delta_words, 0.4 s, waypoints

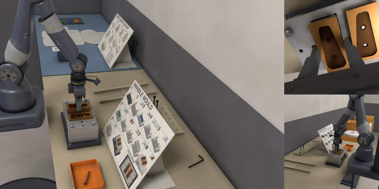R -243 779 1228, -5 100 5, 32 6 -94, 46. Base. Camera 899, 4 49 87, 100 -7 0

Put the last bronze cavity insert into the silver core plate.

R right 2 down 2 near 2 tipaway 0 close 10 B500500500
